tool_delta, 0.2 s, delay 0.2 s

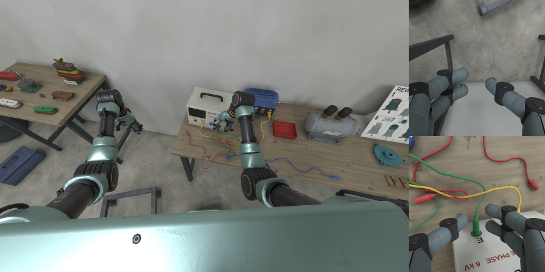R 88 623 441, -29 95 8, -92 -30 25, 21, tips 0 -20 145, 12 18 146, -12 18 146. L -380 638 444, 2 100 3, -96 1 28, 20, tips 0 19 145, 12 -18 146, -12 -18 146. Base. Camera 742, 0 84 54, 100 0 0

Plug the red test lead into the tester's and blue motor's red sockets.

R503472493511496555501t500500500i500500501m500500500 L455411504498500465501t500500500i500499500m500500500 B500500500
